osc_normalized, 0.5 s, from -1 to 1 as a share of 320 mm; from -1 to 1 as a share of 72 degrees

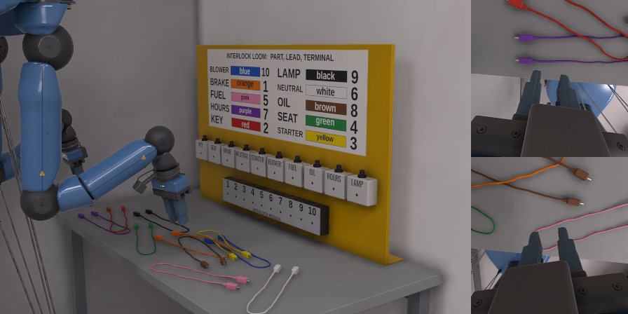R 375 -289 135, 25 5 -97, 18 -98 0, 24. L 375 290 135, 25 -4 -97, -17 -98 0, 24. Base. Camera -515 -1637 596, 62 77 -18, 78 -63 -2

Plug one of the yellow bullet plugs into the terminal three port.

[0.000, 0.000, 0.000, 0.000, 0.000, 0.000, 0.48, 0.000, 0.000, 0.000, 0.000, 0.000, 0.000, 0.48, 0.197, 0.099, -0.053]
